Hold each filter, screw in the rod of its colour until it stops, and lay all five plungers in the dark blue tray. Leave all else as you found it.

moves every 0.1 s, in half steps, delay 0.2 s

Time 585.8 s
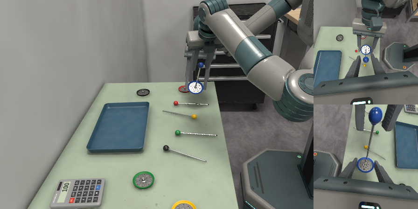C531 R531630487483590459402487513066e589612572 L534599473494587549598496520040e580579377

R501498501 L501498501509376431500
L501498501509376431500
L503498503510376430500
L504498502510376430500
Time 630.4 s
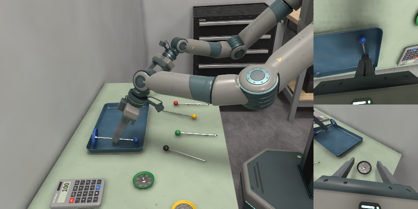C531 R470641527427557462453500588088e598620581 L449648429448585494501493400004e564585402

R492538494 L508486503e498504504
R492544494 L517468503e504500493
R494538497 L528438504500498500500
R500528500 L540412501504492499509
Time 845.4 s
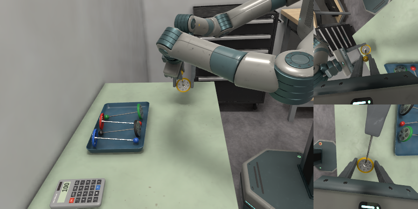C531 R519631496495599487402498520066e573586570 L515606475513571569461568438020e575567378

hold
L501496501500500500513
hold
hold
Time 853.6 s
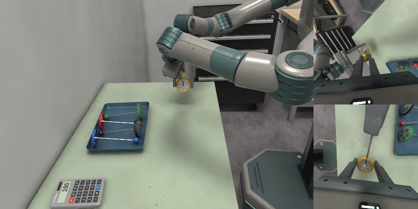C531 R519631497496599487402499520066e573586570 L515606475514571569457567440020e575567378

hold
L504496502499494496500
L504496502494466467500
L504498502487434437500
L503498503482410412500
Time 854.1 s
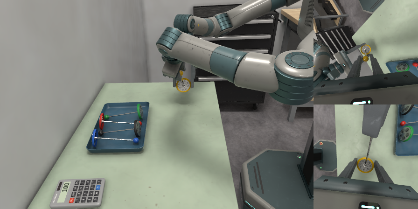C531 R519632497496599487402499520066e573586570 L515606475514571569458568439033e575567378

L501498501481400402500
L501496501481396399500e494478500
R501496501500502503500 L503498500480394398500
L504496502480394395500
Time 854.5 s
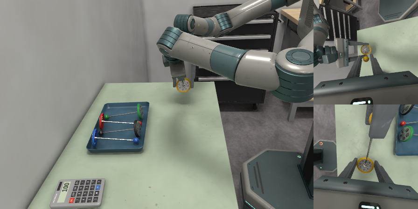C531 R519631497496599487402499520066e573586570 L515606475513571569517567428033e574564378

L503498503480394395500
R503498503500502503500 L503496503480392395500e493476501
L503498503479392393500
R503498503500502503500 L503498500479392393500
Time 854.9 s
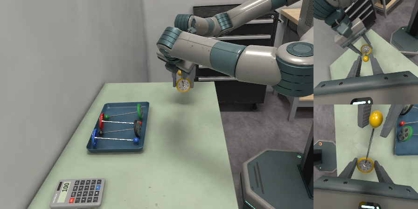C531 R519631496495599487402498521066e573586570 L515606475513571569586526456033e574560377

R501498501501502501500 L503496500480392395500
R501498501501502501500 L503496500479392396500e491470503
R503498500500502503500 L503496503479392396500
R504496502500502503500 L503498503480392395500
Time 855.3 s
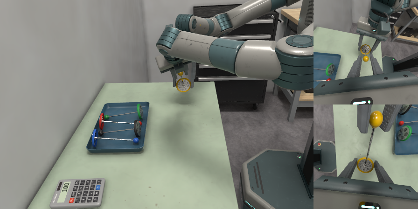C531 R519631497494599488402496522066e573586571 L515606475514571569592465517033e574556376

R503496503 L503498503480392395500
R503496503500502503500 L503498500480392395500
R501498501 L503498500479392393500
R501498501500502503500 L503498500479392393500e493470507
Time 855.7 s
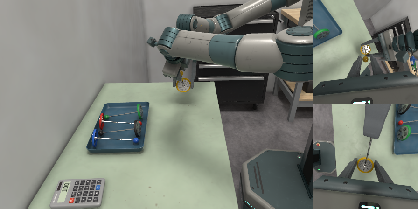C531 R519631497492599488403495523066e573586571 L515606475514571570530430565033e573551376

Re502502493 L503496503479394393500
R501496501500504503500 L503498503479394396500e488464508
L503498503479394396500
L501496501477392395500
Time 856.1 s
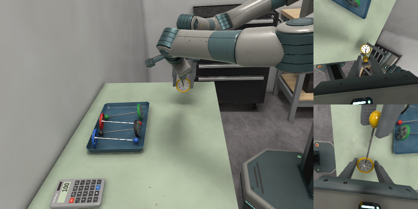C531 R518631497491599488403494524066e573586571 L515606475514570570445447565033e573546376

L503496500479392393500
R504498502501502501500 L504498502479392393500
L504498502480392395500
L503496503480392395500
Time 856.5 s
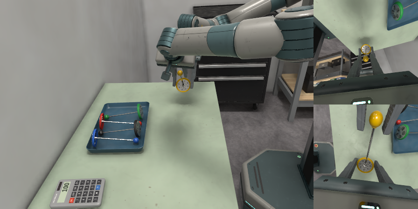C531 R518631497490599489404493525066e573588571 L515606475514571570401503517033e572541377

L501498501480396398500
L501498501484422422500
L503498500490456454500
hold
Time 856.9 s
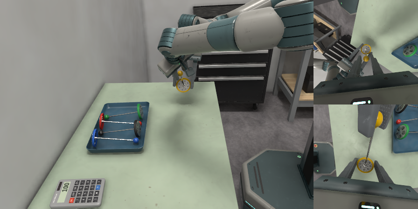C531 R519631497489599489404492526066e573588571 L515606475513570570430556456033e572535378

hold
hold
L503496503501500501467
hold
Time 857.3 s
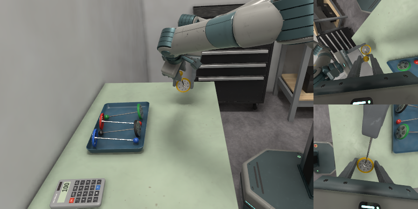C531 R519631497489599489404492526066e573588571 L515606475514571569452566442033e571533379

L503498503
hold
L503498503500502503500
L503498503505528528500
L503498503511562561500
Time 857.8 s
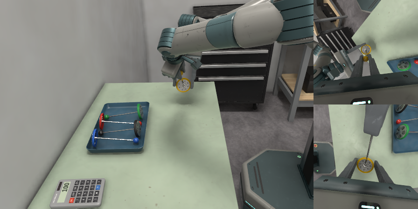C531 R519631497489599489404492526066e573588571 L515606475513570570452566443020e571533379

R503496500499500499500 L504498502516590590500e502530496
R503496500499498499500 L504498502520602602500
L504498502521606607500
R503496503499498499500 L503498503521608607500
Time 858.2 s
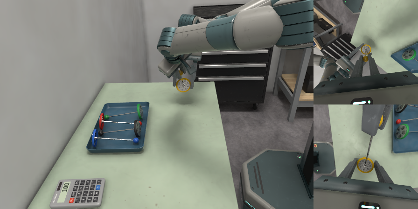C531 R519632497489599489404492526066e573588571 L515606475514571569422551463020e571536378

L503498503521608607500
R503498503499498499500 L503498503521608607500
L501498501523608605500e500532503
R503498500499498499500 L501498501523608605500
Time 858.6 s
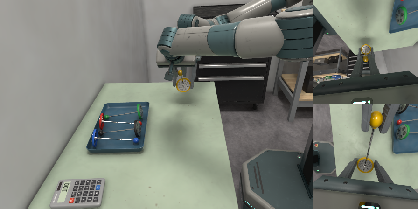C531 R519631497490599489403493525066e573588571 L515606475514571569403494525020e572542377

L501496501521608604500
R504500502499498499500 L506498503521606607500
R504498502499498499500 L503496503521606607500
L503496503523608605500
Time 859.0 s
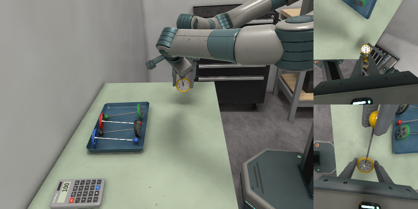C531 R519631497491599488403494524066e574586571 L515606475514571569456442568020e573547377

R503498500500498497500 L503496503523608605500
L503496503523608605500
L503496503523608605500e500524503
R504498502499498499500 L504498502523608605500
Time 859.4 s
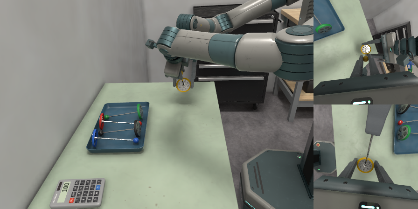C531 R519631497492599488403495523066e573586571 L515606475514571569541433562020e573552376

L504498502521610604500
R503496503499498499500 L503496503520610605500
L503496503520608605500
R501498501500498500500 L504498502520608605500
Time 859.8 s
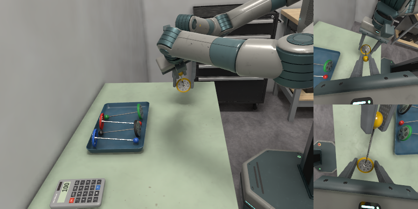C531 R519631496494599488403497522066e573586570 L515606475513571569596473509020e574556376

R501498501500498500500 L504498502521608604500
R501498501499498499500 L503498500520606602500e496522510
R503498503499498499500 L503498503520604600500
L503498503519604601500
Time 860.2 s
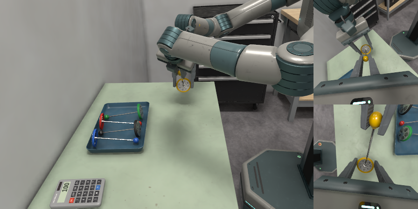C531 R519631496495599487402497521066e573586570 L515606475513571569580534451020e574561377

L503496503519604601500
L504496502520604602500
L503496500516584584500
L503498500511552553500
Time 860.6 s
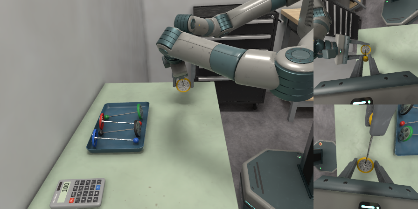C531 R519631497495599487402498520066e573586570 L515606475513571569509569428020e574565378

hold
hold
L503496503500502500500
hold
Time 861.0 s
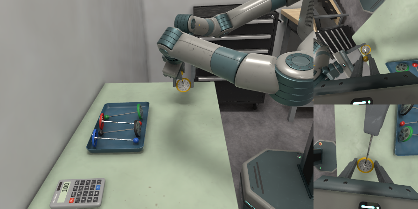C531 R519631497495599487402498520066e573586570 L515606475513571570457567440020e575568378

hold
hold
hold
hold
L503496500
